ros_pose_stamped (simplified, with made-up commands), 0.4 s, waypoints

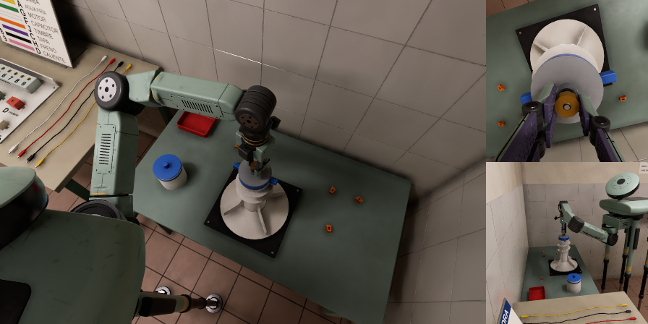R 478 -329 356, 0 0 -100, 56 83 0, 25. Base. Camera 126 -361 1029, 47 9 -88, 13 -99 -3
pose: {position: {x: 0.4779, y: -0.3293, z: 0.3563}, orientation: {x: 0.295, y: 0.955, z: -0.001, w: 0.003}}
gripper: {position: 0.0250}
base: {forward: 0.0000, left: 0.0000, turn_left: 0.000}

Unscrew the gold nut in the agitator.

pose: {position: {x: 0.4780, y: -0.3292, z: 0.3564}, orientation: {x: -0.177, y: 0.984, z: 0.000, w: 0.002}}
gripper: {position: 0.0200}
